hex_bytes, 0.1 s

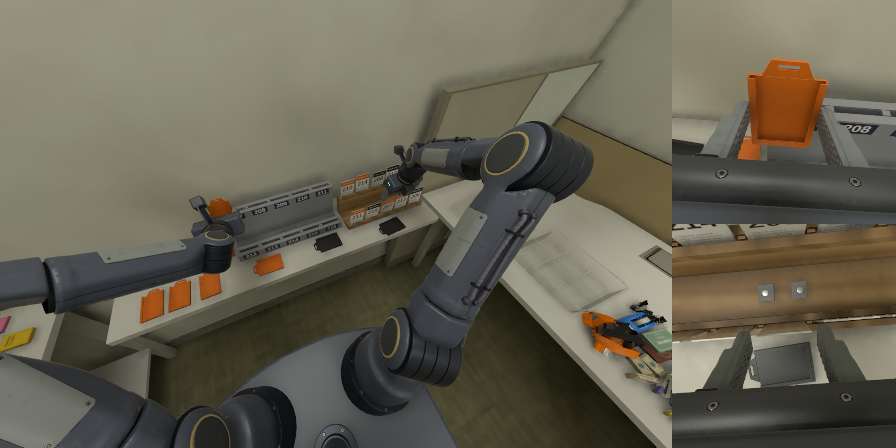R 203 564 588, -13 94 31, 92 0 40, 57. L -328 487 425, -36 43 83, 92 1 40, 60. Base. Camera 684, 0 78 63, 100 0 0

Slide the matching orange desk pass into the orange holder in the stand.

8008008008008008007B784983F880806861803832800800800
